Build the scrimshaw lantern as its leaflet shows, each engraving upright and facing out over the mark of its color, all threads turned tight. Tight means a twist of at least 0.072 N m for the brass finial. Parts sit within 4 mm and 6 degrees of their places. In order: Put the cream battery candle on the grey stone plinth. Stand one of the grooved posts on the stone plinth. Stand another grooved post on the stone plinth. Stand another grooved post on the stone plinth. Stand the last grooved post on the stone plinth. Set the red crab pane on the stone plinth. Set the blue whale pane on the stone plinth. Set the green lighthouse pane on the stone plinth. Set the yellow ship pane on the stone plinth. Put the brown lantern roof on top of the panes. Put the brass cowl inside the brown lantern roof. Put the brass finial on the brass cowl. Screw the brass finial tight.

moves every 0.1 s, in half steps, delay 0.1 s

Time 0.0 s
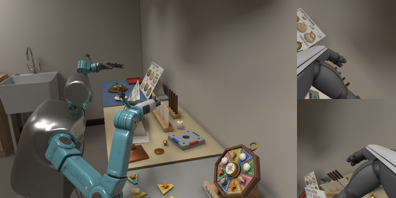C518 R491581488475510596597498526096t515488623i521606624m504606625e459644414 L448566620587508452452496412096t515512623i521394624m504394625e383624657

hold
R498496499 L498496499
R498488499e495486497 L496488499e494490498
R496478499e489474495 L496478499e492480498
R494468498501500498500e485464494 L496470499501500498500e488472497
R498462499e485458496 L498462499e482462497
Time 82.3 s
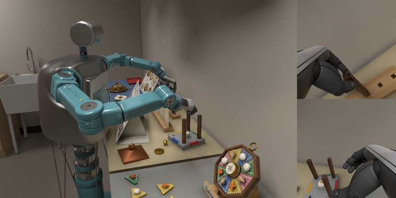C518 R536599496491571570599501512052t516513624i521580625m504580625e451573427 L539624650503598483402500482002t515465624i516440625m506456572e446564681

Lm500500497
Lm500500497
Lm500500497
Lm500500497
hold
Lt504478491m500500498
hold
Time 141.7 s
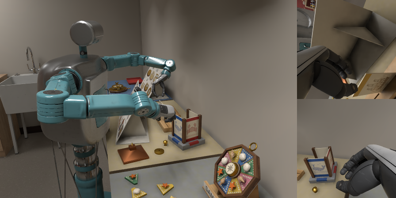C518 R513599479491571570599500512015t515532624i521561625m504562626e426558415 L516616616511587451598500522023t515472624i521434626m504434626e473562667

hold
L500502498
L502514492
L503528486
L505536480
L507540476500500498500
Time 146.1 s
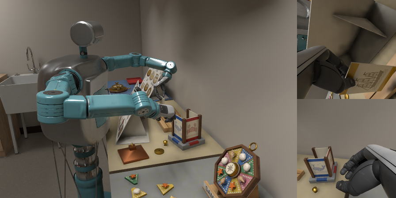C518 R513599479491571570599500512015t515532624i521561625m504562626e426558415 L519616607515587452596499528000t515460624i521448626m505448625e475562665

L519412441500450500500e488472509
L519412439498446500500e490470506
L521418437498446500500
L523424437498446500500
L523434437498446500500
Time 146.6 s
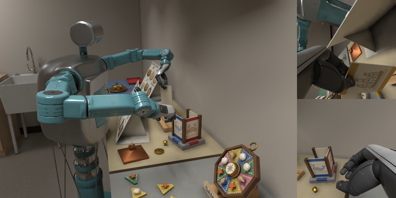C518 R513599479491571570599500512015t515532624i521561625m504562626e426558415 L525593592534587464573499568000t515460624i521448626m505448625e473554666

L523446437498446502500
L523456435498448502500e513460479
L525468433498448500500
L525478433498446500500
L525492433498446500500
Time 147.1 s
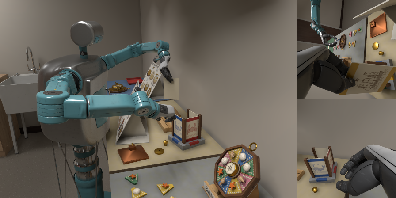C518 R513599479491571570599500512015t515532624i521561625m504562626e426558415 L532579574547587486528500596000t516460624i521448626m505448625e478542659

L527502433498446500500
L527512433498446500500
L527516435498448500500e530448422
L525520441498452500500
L523522449498458498500
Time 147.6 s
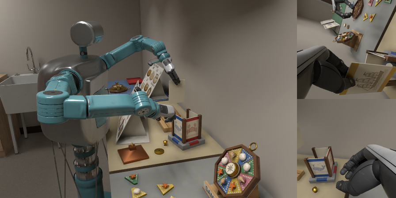C518 R513599479491571570599500512015t515532624i521561625m504562626e426558415 L538580558548588506484502599000t516460624i521448626m505448625e485532645

L516528465500470498500
L511528481500482498500
L506518492
L502506498500498500500
hold
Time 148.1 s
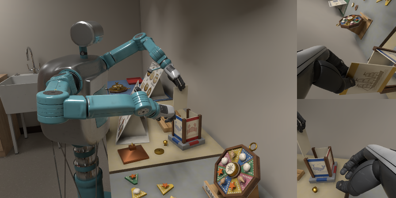C518 R513599479491571570599500512015t515532624i521561625m504562626e426558415 L542586550546587517461503592000t516460624i521448626m505448625e490530632

hold
L500504502496502496500
L500508502492504492500
L500508502492502494500
hold
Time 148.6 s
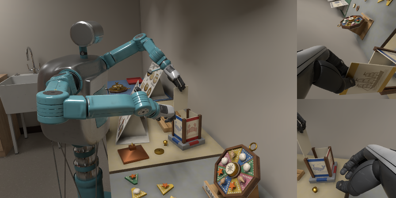C518 R513599479491571570599500512015t515532624i521561625m504562626e426558415 L542587550548587513462507592000t516460624i521448626m505448625e490532635

hold
hold
hold
L502500500
hold
L500504498
